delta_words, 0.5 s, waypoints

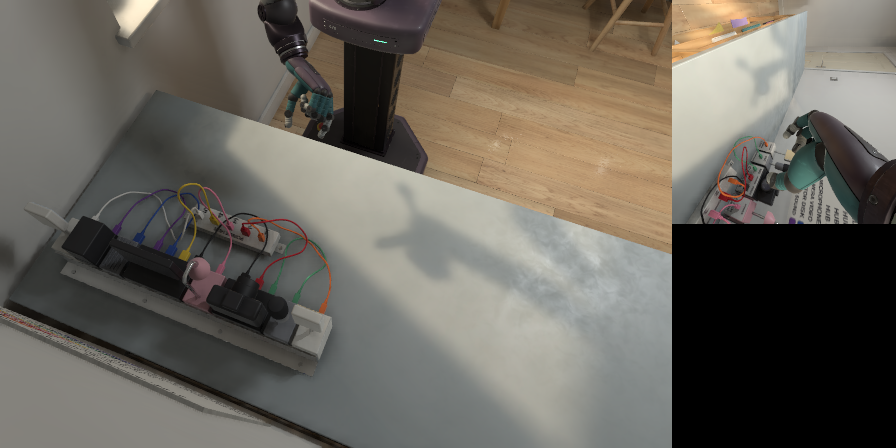R -76 809 609, -28 64 -71, 93 0 -37, 40, tips 15 9 125, 15 84 125, 6 44 74, -10 40 66, -21 39 59. Base. Camera 1797, -1 90 43, 100 1 0

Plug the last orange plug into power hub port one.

R right 37 up 36 away 20 tipaway 0 close 1t500500500i500500501l501500500 B500500500
